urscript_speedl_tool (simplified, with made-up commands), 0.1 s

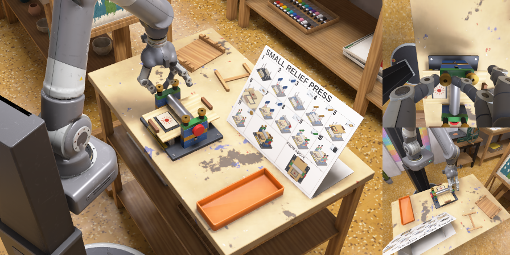R -109 1155 1347, 0 100 0, 87 0 48, 21, tips 0 -25 175, 30 97 176, 0 20 177, -30 95 176. Base. Camera 1305, 0 71 71, 100 0 0

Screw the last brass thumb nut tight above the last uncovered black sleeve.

speedl(in_tool([0.002, -0.007, 0.001, 0.01, -0.01, 1.97]), a=5)
rq_move(244)
set_thumb([0.000, 0.000, 0.000])
set_index([0.000, 0.000, 0.000])
set_middle([0.000, 0.000, 0.000])
set_ring([0.000, 0.000, 0.000])
set_base([0.000, 0.000, 0.00])
